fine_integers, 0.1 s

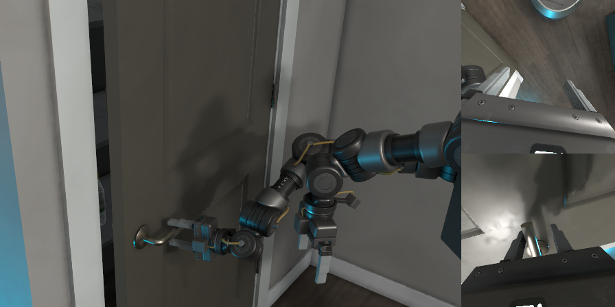R 796 -355 890, 83 -54 -10, -7 8 -99, 50. L 525 -52 1001, 0 0 -100, 0 100 0, 110. Camera 909 836 1685, -19 -89 -42, -98 18 5
79552,-35497,89012,-9033,17201,-15290,4998,52528,-5195,100102,-9,31415,10,11000

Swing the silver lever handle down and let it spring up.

79980,-35353,86923,-7752,17221,-14349,4998,52519,-5195,100102,-9,31416,3,11000
